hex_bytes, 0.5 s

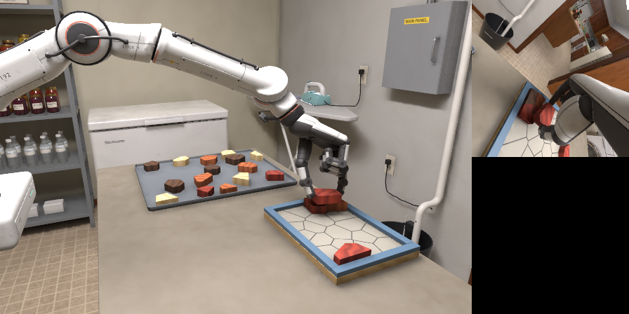R 221 355 791, 6 94 -35, 97 2 23, 37, tips 21 27 176, 21 107 178, 9 63 92, -14 60 82, -31 58 75. Base. Camera 1283, -1 32 95, 100 2 0

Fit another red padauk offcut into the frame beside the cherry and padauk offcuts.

7149548AB762806639D70800800800800800800800800800800800800800800800800800800
